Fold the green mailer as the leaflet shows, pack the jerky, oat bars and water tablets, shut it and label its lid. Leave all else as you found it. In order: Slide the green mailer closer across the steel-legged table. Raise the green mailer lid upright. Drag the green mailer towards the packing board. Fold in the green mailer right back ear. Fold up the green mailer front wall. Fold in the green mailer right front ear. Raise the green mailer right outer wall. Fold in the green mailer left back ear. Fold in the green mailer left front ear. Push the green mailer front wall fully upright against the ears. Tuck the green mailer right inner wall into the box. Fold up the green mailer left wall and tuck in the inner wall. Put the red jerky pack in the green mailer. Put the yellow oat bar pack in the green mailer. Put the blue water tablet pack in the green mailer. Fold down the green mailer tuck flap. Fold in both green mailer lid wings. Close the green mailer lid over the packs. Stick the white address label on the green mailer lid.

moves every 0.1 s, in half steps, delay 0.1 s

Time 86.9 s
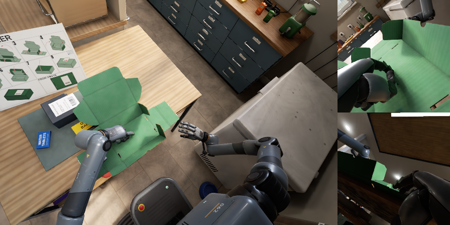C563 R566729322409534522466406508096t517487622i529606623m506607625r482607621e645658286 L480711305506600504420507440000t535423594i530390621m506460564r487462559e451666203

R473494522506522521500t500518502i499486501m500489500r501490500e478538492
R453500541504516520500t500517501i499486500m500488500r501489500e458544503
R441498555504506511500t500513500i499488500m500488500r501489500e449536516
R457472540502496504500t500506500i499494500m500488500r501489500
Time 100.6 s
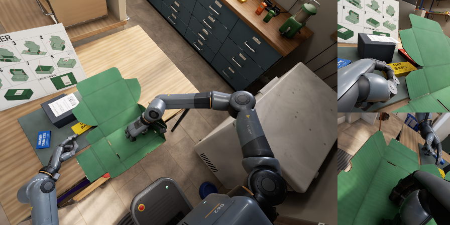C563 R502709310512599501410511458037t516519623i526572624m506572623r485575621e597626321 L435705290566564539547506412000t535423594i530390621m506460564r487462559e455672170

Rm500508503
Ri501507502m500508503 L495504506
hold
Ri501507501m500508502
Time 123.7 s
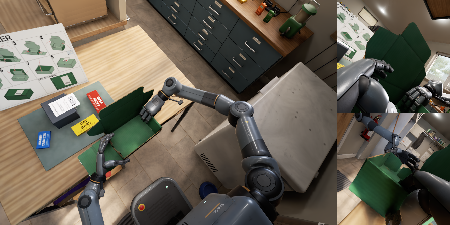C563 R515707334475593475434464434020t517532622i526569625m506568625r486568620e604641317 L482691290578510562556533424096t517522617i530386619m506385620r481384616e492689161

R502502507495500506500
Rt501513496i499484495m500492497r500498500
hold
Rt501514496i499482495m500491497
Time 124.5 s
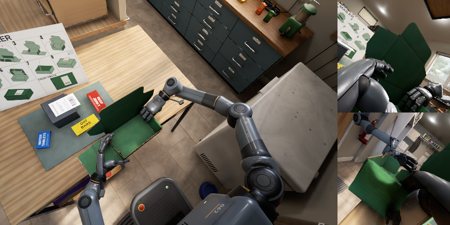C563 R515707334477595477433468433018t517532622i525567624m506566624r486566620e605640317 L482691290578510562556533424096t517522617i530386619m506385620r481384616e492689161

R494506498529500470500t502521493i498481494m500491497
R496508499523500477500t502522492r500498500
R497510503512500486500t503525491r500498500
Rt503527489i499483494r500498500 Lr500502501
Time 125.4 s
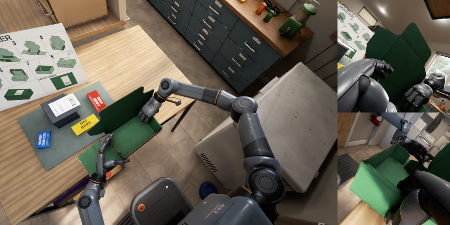C563 R515707334493600493429490430017t517531623i525564624m506564623r486563621e604632319 L482691290578509562556533424096t517522617i530386619m506385620r481384616e492689161

R503510508488500511500t504532485i498480492m500492497
R506508511481502518500
R506508511477502523500 Lr500502502
R506504511477500523500t504530486i498478492m500490497r500495498
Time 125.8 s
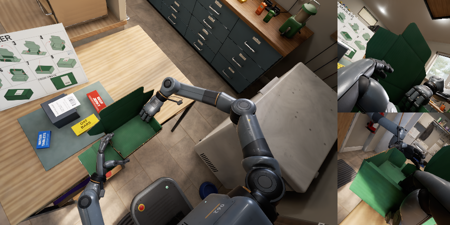C563 R516707335482597482431475432012t517535621i525563623m506563623r486562620e605639317 L482691290578509562556533424096t517522617i530386619m506385620r481385616e492689161

R503502508483500520500 Lr500502501
R499500504489500512500
R500500506493500508500
hold
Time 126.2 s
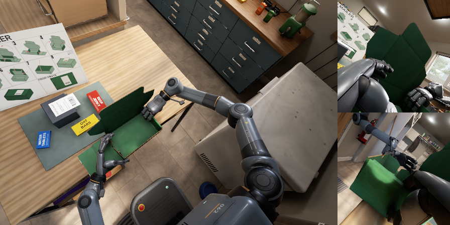C563 R516707335474593474433463435005t516536621i525558622m506558622r486558619e605642316 L481691290578509562556533424096t517522617i530386619m506385620r481385616e492689161

hold
hold
R498500506495498506500
R498500506499498502500t505528487i499484494r500499500
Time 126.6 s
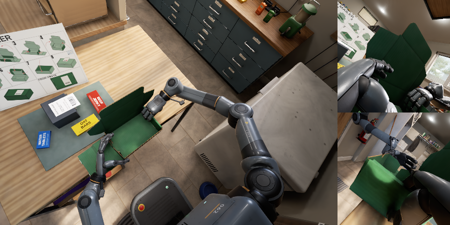C563 R516707335474593475433464435005t516537621i525558622m506558622r486558619e605641316 L482691290578509562556533424096t517522617i530386619m506385620r481385616e492689161

R496500502507498492500
R491504498523500477500
R490504496528500471500t505528487i498481493m500493498r500498499
R493506496520498480500 Lr500502500
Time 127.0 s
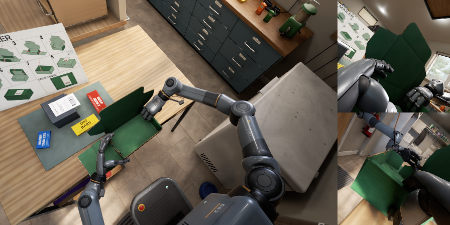C563 R516707335487598488429482432004t517538621i525559623m506558622r486558619e605634318 L482691291578510562556533424096t517522617i530386619m506385620r481385616e492689161

R493506499509498489500e489480506
hold
Rt505530486r500500501
Lr500501501
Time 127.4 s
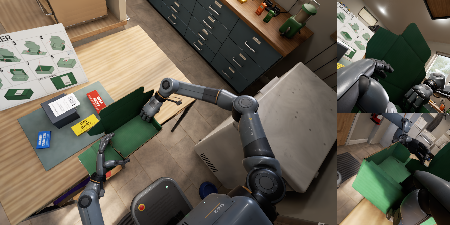C563 R516707335494600494429492431004t517537622i524557623m506557622r486557619e604631319 L482691290578510562556533424096t517522617i530386619m506385620r481385616e492689161

hold
Rr500498500 Lt500504498i500496497m500496497r500497498
L496514502r500497498
L496500502t500504499r500496498
L496474502r500497498
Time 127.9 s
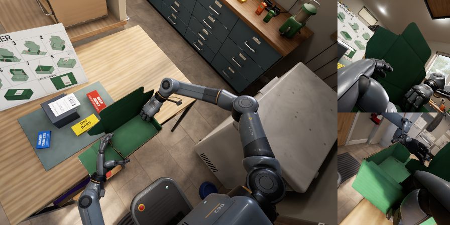C563 R516707335494600494429491431003t517537622i524557623m506557623r487557620e604631319 L482691290578510562556532424096t517523617i530382616m506382617r481382614e491689160

Rr500497499 L503458505494500492500t500501500i500501501m500500501r500499499
L524462513492500493500m500501501r500501500e461482484
L545474521487500494500t500498501m500500501r500503502e455482490
L560482528485500492500t500495502i500503501m500502500
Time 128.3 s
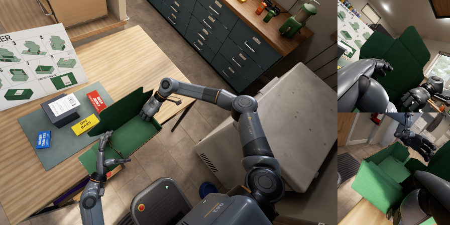C563 R515707335494600494429491430003t517537622i524557623m506557623r487557620e604631319 L485684292578510561557526422096t517525616i530383617m506381618r481381613e484686157

L570482535487502491500t500499500i500502501m500502501r500500501e504508520
L578482536484502488500t500498501i500502501r500503502e569532536
L595482540478500486500t500489504i500507503m500504501
R500508500 L611482543475498483500t500497501i500503502m500503503r500504503e633532555
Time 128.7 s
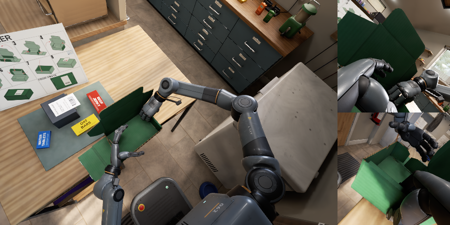C563 R515707335494600494429491430003t517537622i524557623m506557623r487557620e604631319 L502680299580511559558512419096t517522618i530385618m506383619r481384616e496691165

L613484540477496477500m500503503e608514546
L604492535481496476500t500501499m500501501r500503502e579502534
L589504543488498484500t500489503i500507503m500505501e542502540
L570516550t500498502i500503502m500503502r500503501e512504545
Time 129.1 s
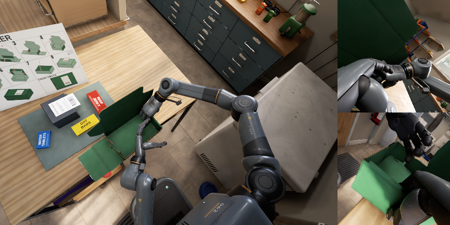C563 R516707335494600494429491430003t517537622i524557623m506557623r487557620e604631319 L526677308581507559559489420096t517517619i530388620m506387621r481387618e514693174

R500510500497500503500 L539520534t500497501i500501500m500502501r500502501e495502527
R500512500495500506500 L512520513t500488503i500506502m500505502e486502507
R500512500496500505500 L497524500t500499500i500499500m500501500e480502496
R500512500497500503500 L496524499t500493502i500504502m500502501e481502494
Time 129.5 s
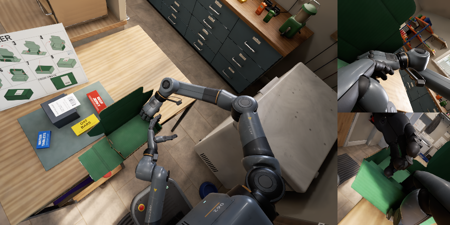C563 R516707335491599492429488431003t516538622i524557623m506557623r487557620e604632319 L534681314581507559559488420096t517507622i529394622m506392623r482390619e512694178

L497520500t500487502i500507502m500504501e490500496
R500512500497500500500 Lt500508498i500498500m500498500e497500497
Ri499483493m500495498r500496498 L499518502t500512497
hold
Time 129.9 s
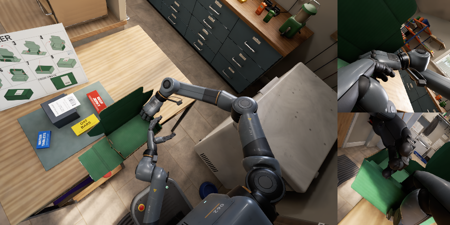C563 R516707335490599491429486431003t516538622i524557623m506557623r487557620e604633319 L534682313580507559559490420096t517506623i529394623m506392623r482391620e510694178

Li500499499
Lr500498499
hold
L497522503
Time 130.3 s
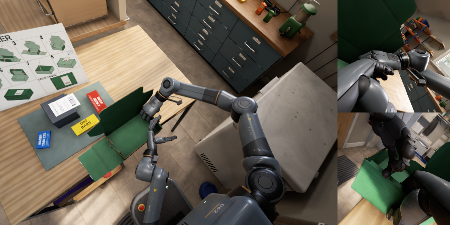C563 R516707335490599491429486431004t516538622i524558624m506558623r487557620e604633319 L534682313580507559559491420096t517516620i529391622m506390623r482391620e510694178

L496526502r500497499
L497530500
Rt504522490i499487495m500496499r500497499 L499532502
Rt501508498i500495499m500499500r500499500 Lr500496499
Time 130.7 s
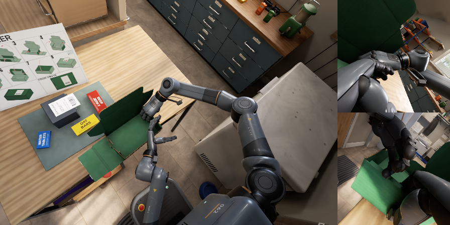C563 R516707335490599491429487431004t516538622i524557624m506558623r487557620e604633319 L534682313580506559560493420096t517516620i529391622m506390623r482392620e509694177

Rt500499500i500501500m500501500r500501500 Lr500495499
Rt500499500i500501500m500501500r500501500
Rt500499500i500502500m500502500r500502500 Lr499495498
Rt500499500i500502500m500502500r500503500 Lr499494498
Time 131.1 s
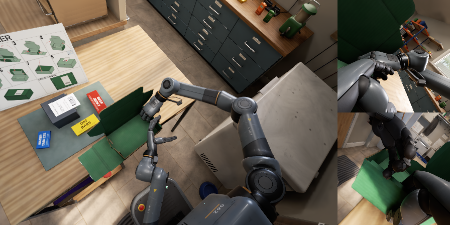C563 R516708335490599491429487431008t516535622i525560624m506559623r486558620e604633319 L534683313580507559560494420096t517516620i529391622m506390623r482392621e509694177

Rt501494500i501506500m500506500r499506500 Lr499494497
Rt501492500i501507500m500506500r499507500
Rt501492501i500505501m500505501 Lr499493497
Rt500496501r500503501
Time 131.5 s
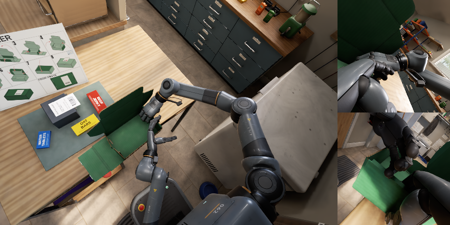C563 R516709335490599491429486431020t517529622i525566624m506565623r486565620e604634319 L534683313580507559560494420096t517516620i529391622m506390623r482392620e510694177

hold
hold
Rm500501500 Lr499493497
hold
hold
Lr499492497
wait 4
R498506506
hold
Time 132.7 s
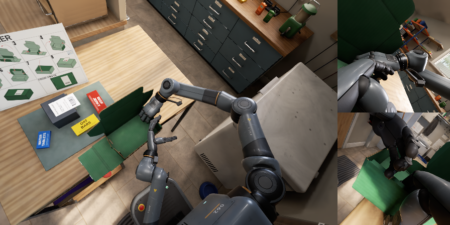C563 R516708335490599491429486431025t517526623i525567625m506567624r486567621e604634319 L534683313580507559560493420096t517516620i529391622m506390623r482390620e510694177

hold
hold
L495534503
L495538503
L495540503
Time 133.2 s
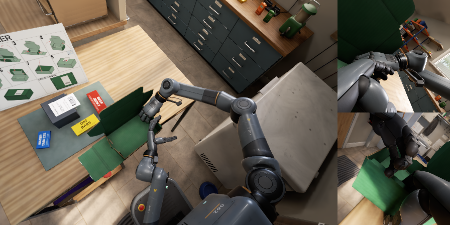C563 R516709335490599491429486431025t517526623i525567625m506567624r486567621e604634319 L534683313580506559560494420096t517516620i529391622m506390623r482391620e509694177

L493544505
Lr499491496
hold
hold
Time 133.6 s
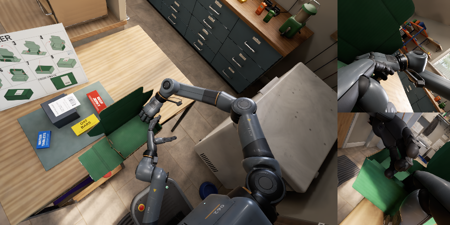C563 R516709335490599491429486431025t517526623i525567625m506567624r486567621e604634319 L534683313580506560560495420096t517516620i529391622m506390623r482392620e509694177

Rt500505500i499493499m500496500r500495500 L496528505r499489495
L496516505
Rm500496500r500495500 L495512503r499489495
Rt500504500i500496500m500496500r500495500 L495510503
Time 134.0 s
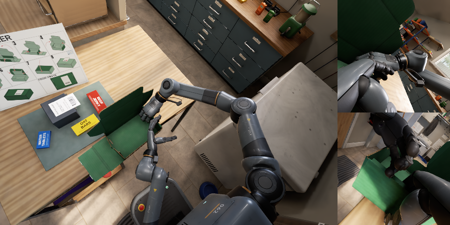C563 R516709335490599491429486431015t517531623i525561624m506563624r486562621e604634319 L534682314580507559560492420096t517516620i529391622m506390623r482390619e510694178

Rt500504500i500498500m500496500r500495500 L493510502r499490496
Rt500504500i500501500m500495500r500495500 L493512502
Rt500504500m500495500r500494500 Lr499492497
Rt500504500m500495500r500499500
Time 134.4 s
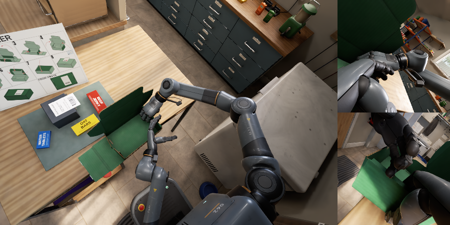C563 R515709335490599491429486431009t517534624i525561624m506559625r487558622e604634319 L534682314581507559559490420096t517516620i529391622m506390623r481388619e510694178

Rt501506498i500496499m500499499r500497499 Lr499494497
Rt502520492i499488496m500496497r500495498 L493516502r499494498
Rt504532484i498481493m500492495r501493497 L493524502r499495498
Rt505534482i498481492m500490495 L494532500
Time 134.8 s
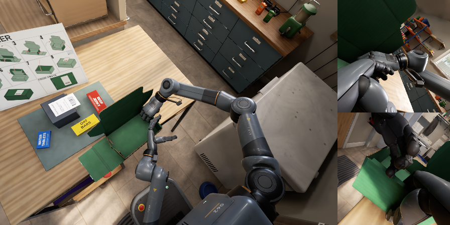C563 R516709335490599491429486431004t517537623i524558624m506558624r487557622e604634319 L534682314581506559559490420096t517516620i529391622m506390623r482389619e510694178

Rr501493497 L496540502
L496546502
L496546502488500495500r499493497
hold
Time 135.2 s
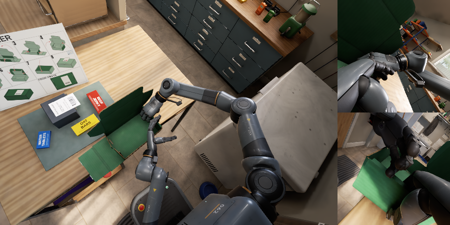C563 R516709335490599491429487431003t516538623i524557624m506557624r487557621e604634319 L534683314580506559560494420096t517516620i529391622m506390623r482391620e509694178

hold
Rt505530485i499483493r500494497 L496522502
Rt504524490i499487495m500493498r500495498 L496502502
Rt503517494i499491497m500496499r500496498 L495496503
